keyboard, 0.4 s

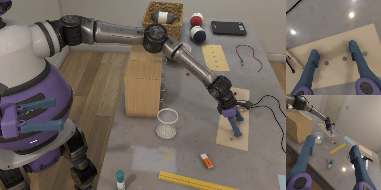R -227 484 487, 90 18 40, 42 -9 -90, 89. L 406 816 753, 51 84 -18, -35 1 -94, 75. Camera 836, 0 65 76, 100 -1 0

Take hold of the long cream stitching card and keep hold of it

R> d70 f56 w32 e4 j6 x6 L> a23 s1 i3 e6 j8
